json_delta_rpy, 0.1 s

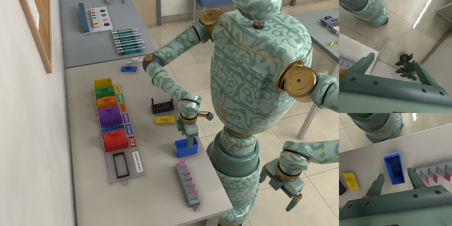R 346 9 95, 0 0 -100, 26 96 0, 64. L 270 410 178, 1 -1 -100, 0 100 -1, 110. Base. Camera 823 631 1039, -37 -60 -71, -85 53 0

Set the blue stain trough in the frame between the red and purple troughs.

{"right": {"position": {"x": -0.3, "y": -0.8, "z": -9.4}}}
